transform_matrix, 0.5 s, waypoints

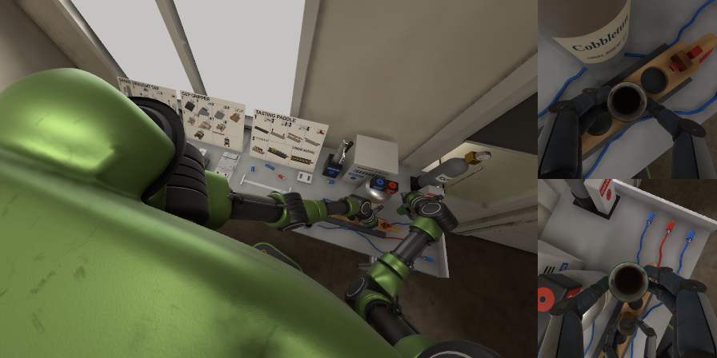R 633 -333 223, 33 -29 -90, -67 -74 -1, 40, tips 0 -28 145, 12 29 147, -12 29 147. L 547 -232 87, 41 -17 -90, -38 -92 0, 40, tips 0 29 145, 12 -29 146, -12 -28 147. Base. Camera 86 33 990, 37 26 -89, 57 -82 0
right matrix: 0.665 -0.671 0.328 0.633 -0.606 -0.741 -0.290 -0.333 0.438 -0.006 -0.899 0.223; gripper: 0.040; thumb: 0.000 -0.028 0.145; index: 0.012 0.029 0.147; middle: -0.012 0.029 0.147
left matrix: 0.830 -0.381 0.406 0.547 -0.341 -0.924 -0.170 -0.232 0.440 0.003 -0.898 0.087; gripper: 0.040; thumb: 0.000 0.029 0.145; index: 0.012 -0.029 0.146; middle: -0.012 -0.028 0.147
base: 0.000 0.000 0.000

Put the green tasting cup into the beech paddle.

right matrix: 0.665 -0.671 0.328 0.633 -0.606 -0.741 -0.289 -0.333 0.437 -0.006 -0.899 0.223; gripper: 0.025; thumb: 0.000 -0.019 0.143; index: 0.012 0.022 0.145; middle: -0.012 0.021 0.145
left matrix: 0.830 -0.381 0.407 0.547 -0.341 -0.924 -0.171 -0.232 0.441 0.003 -0.897 0.080; gripper: 0.025; thumb: 0.000 0.021 0.144; index: 0.012 -0.022 0.145; middle: -0.012 -0.022 0.145
